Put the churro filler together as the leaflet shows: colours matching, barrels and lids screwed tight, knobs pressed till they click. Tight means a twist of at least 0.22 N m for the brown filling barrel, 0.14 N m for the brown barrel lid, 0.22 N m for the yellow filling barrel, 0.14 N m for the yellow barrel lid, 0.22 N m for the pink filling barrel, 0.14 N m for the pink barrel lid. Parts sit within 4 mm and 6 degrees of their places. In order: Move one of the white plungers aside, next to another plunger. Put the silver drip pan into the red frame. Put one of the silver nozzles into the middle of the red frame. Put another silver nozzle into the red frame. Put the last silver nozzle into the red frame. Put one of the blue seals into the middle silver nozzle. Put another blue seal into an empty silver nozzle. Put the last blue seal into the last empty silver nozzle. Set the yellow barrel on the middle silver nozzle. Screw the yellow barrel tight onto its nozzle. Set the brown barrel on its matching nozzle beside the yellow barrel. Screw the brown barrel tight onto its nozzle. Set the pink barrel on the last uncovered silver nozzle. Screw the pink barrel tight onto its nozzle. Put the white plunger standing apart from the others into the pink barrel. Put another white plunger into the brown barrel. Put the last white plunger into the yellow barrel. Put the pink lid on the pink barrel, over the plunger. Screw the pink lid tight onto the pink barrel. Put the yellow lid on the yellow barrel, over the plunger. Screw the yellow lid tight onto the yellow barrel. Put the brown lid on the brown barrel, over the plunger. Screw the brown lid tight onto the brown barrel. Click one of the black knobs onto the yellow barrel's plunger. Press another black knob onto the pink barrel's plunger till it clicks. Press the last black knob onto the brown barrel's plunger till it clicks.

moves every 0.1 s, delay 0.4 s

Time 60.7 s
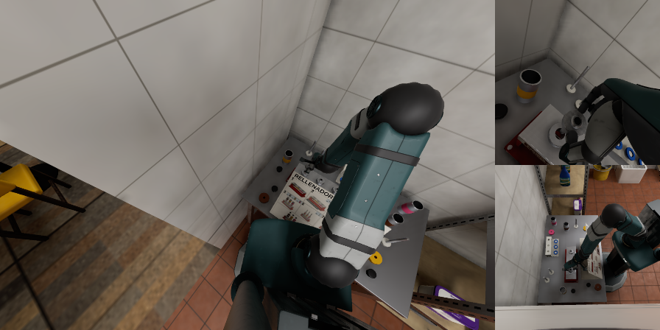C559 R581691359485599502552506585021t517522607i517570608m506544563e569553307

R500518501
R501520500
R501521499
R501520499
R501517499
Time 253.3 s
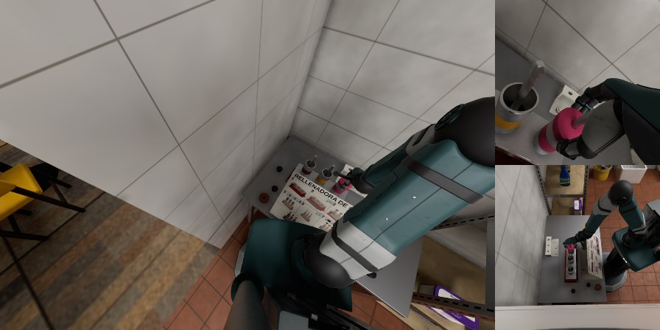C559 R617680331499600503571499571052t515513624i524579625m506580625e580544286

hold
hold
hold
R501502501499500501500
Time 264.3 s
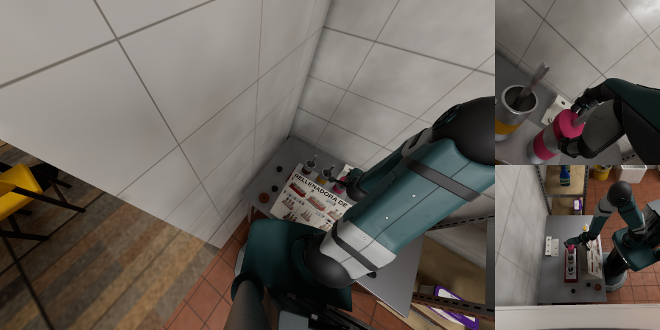C559 R616678331512598514567482572047t515516624i524576626m506579626e582545288

R500502500501500499500
R500502500
hold
hold
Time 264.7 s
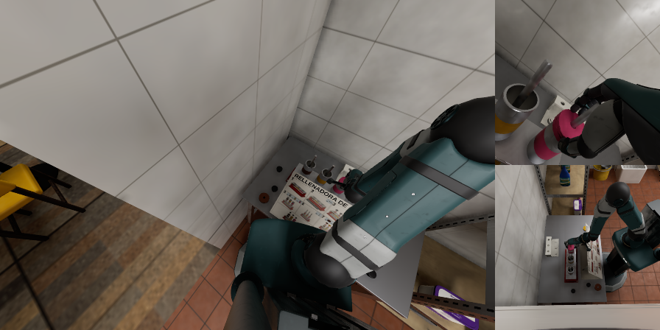C559 R616679331513598516567479571047t515515624i524575626m506579626e583546289

Rt501508499i500496499m500495499
Rt500499500i500499500m500499500
Rt500498500i500502500m500502500
Rt500496500i500505500m500505500
Rt500490500i500514500m500511500
Rt500478500i500528499m500525499
Rt500483500m500517499
R500500500t500491500i500510499m500508500
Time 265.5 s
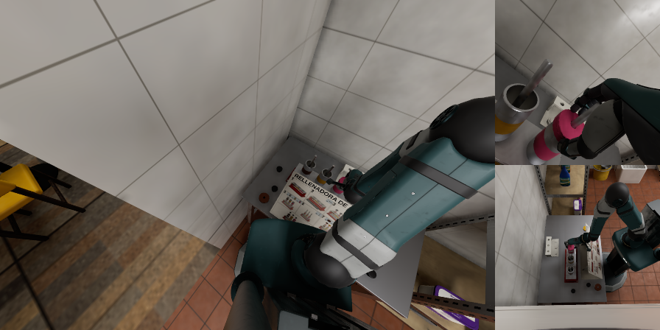C559 R616679331514598517567478571050t515513624i524576625m506580626e583547290

Ri500499500
Rm500499500
Ri500498500
R500500499i500499500
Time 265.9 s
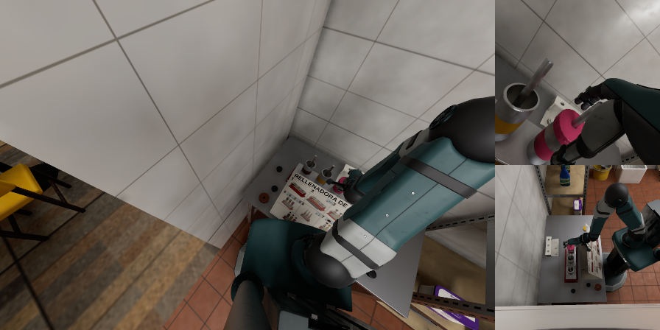C559 R616680331514598517567478571094t515494624i524603625m506601625e583547290

R501500498
R501500498
R501499499498501502500
R501498501495500505500
R502496503489499509500
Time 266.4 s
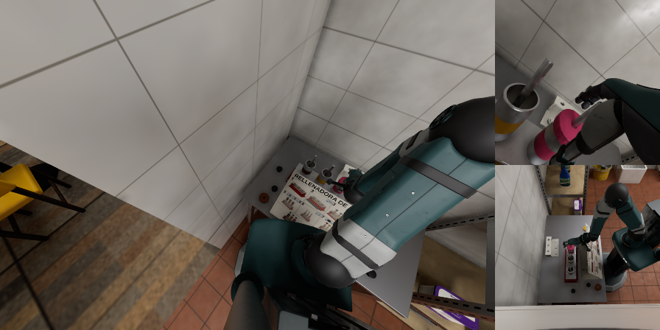C559 R616680331514598517567478571091t515494625i524599625m506600625e584547290

R502494504484497512500
R502491504479493513500
R501490505474486513500
R499489506471476512500
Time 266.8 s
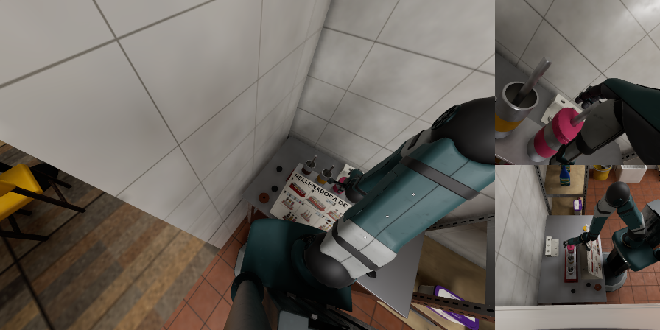C559 R616679330511598513568483571092t515494625i524600625m506600625e582546288

R498489507470466511500
R496489506472456509500
R495489503477448508500
R495491499483445507500
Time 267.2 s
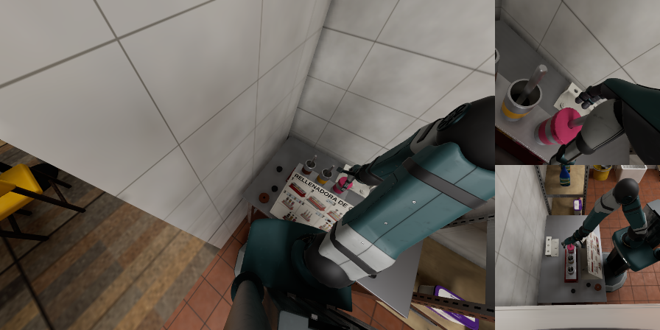C559 R616677331494599485560516578092t515494625i524600625m506600625e578542284

R495493494489445504500
R497496492495446502500
R498498491498447501500
R499500491499447501500
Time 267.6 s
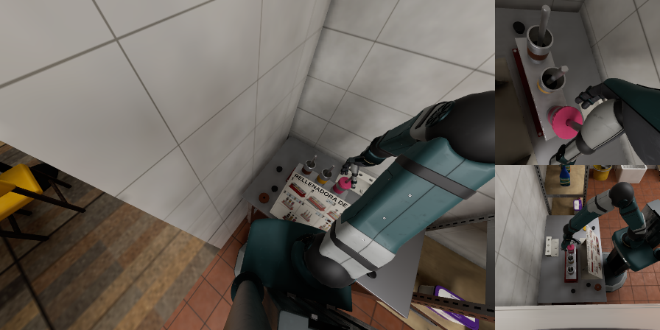C559 R615671331505585447505553585092t515494625i524600625m506600625e579545289

R499501492499448500500
R500502493500449500500
R501503493500449500500
R504504493500450500500
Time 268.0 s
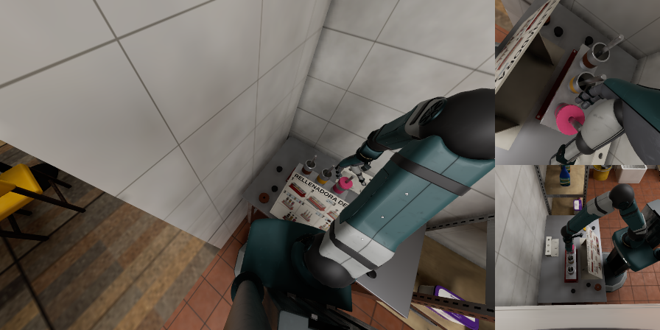C559 R615669329546580461440560552092t515494625i524600625m506600625e576543289

R506504494500452500500
R507505495500456500500
R507505497500461500500
R509504501500473500500
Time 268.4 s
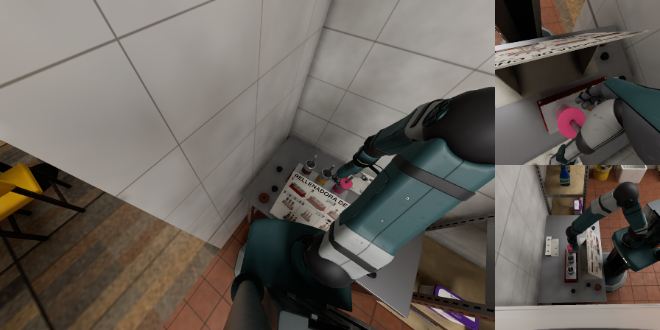C559 R616670327560580502420560498092t515494625i524600625m506600625e575541286

R510504505500487500500
R507504506500505500500
R501502503500522500500
R496500501500537500500
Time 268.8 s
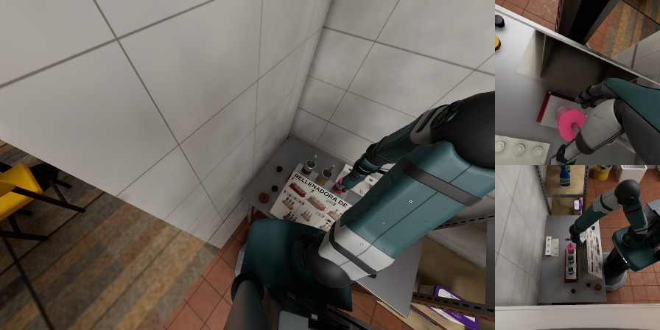C559 R619672327549580535435560453092t515494625i524600625m506600625e576542285

R493501502500549500500m500498501
R493501504500556500500
R494501505500558499500m499497501
R496501505501559499500m499496501
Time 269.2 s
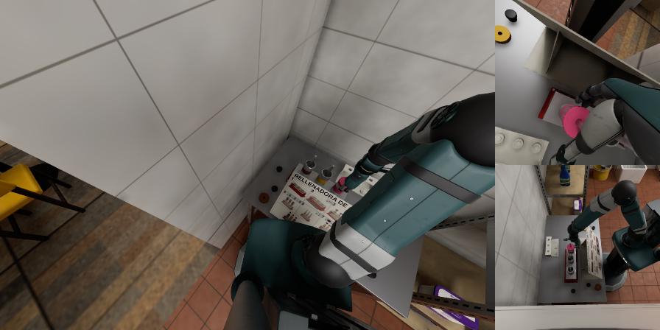C559 R621673328551580531432560458092t515494625i524600625m507602625e578543287

R498501506501559499500m498495501
R500501506500558499500
R502501505500558500500m498494501
R503501503500559500500
